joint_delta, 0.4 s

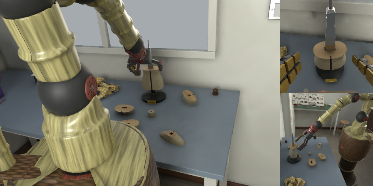R joints 6 -13 97 52 114 2 -116, 720 -59 184, 70 -3 -71, -5 -100 -1, 121. Torso joints 300. Base. Camera -430 -268 692, 86 20 -48, 16 -98 -11

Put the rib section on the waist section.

R447454473640494476554506 B500500500
